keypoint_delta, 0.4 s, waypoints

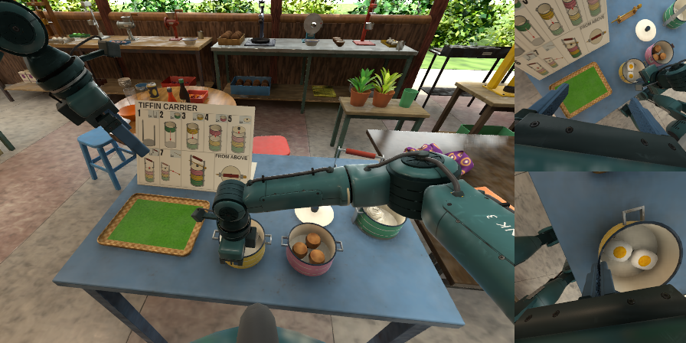R -47 511 278, 0 100 0, 11 0 99, 4. L -255 234 387, 31 92 23, 64 -1 -77, 109. Base. Head 0 40. Camera 1386, 0 64 77, 100 0 0

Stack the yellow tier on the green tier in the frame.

R503476501501500504499500496 L501500500497501499499500501 B500500500 E500500
